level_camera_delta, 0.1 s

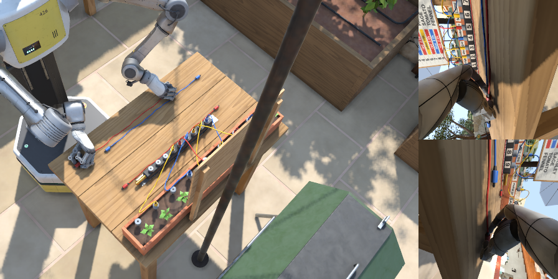R -361 1701 745, -39 57 -72, 87 -1 -48, 10, tips 17 32 122, 18 70 123, 7 47 80, -11 43 71. L 21 1701 1151, 70 57 43, -53 1 85, 6, tips 17 -34 122, 18 -66 123, 7 -47 80, -11 -44 72. Base. Camera 1708, 10 88 47, 99 -11 0

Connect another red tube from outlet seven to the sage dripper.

R500502500500500500490t501505500i501496500m500500500r500500500 L501503500500500500497t500496500i500503501m500500500r500500500 B500500500
